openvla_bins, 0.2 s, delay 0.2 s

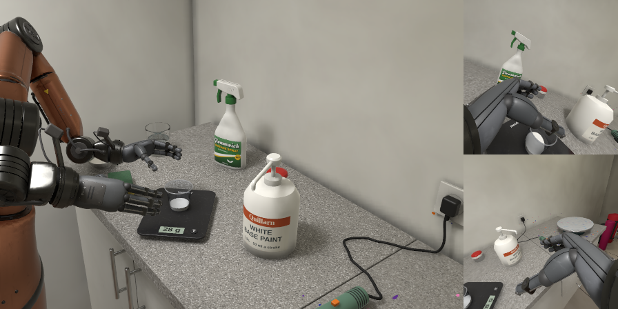R -171 66 832, 34 14 93, 92 18 -36, 81, tips 13 -11 103, 18 88 105, 3 89 105, -11 90 102. L -166 12 1204, 82 43 -38, -56 45 -70, 81, tips 13 8 104, 17 -86 105, 3 -86 105, -11 -87 102. Camera 1575, 1 -89 -45

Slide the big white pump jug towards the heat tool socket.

128 128 128 128 128 128 255 128 128 128 128 128 128 128 128 128 128 128 128 160 123 110 118 135 128 255 128 128 128 128 128 128 128 128 128 128 128 128
